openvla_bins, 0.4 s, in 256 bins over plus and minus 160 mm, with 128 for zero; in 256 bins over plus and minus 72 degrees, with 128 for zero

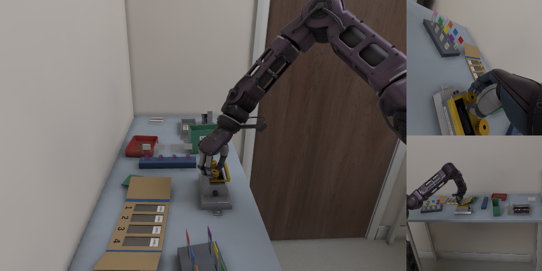R 28 95 737, -3 91 41, -78 23 -57, 18, tips 11 23 104, 21 54 105, 5 54 104, -8 33 53, -18 33 48. Base. Camera 476, 3 -91 -41

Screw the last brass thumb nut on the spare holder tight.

128 128 129 126 211 165 10 129 129 128 128 127 128 128 126 128 128 128 126 128 128 126 128 128 128
